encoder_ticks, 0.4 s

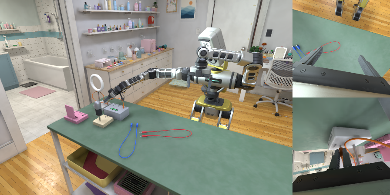R joints 73 81 -84 59 -132 46 -117, 445 -783 857, 36 -70 -62, 89 46 0, 11. L joints 132 4 -100 71 -49 98 -114, 402 -32 1097, 0 0 -100, 0 100 0, 110. Torso joints 303. Base. Camera 1401 204 1485, -78 -47 -42, -51 86 -2
2877,2965,1094,2716,543,2568,719,11,3547,2089,913,2851,1495,3164,755,110,303,0,0,2048

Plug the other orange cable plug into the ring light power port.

2868,2957,1090,2704,547,2558,722,0,3546,2085,913,2847,1495,3165,754,110,302,0,0,2048
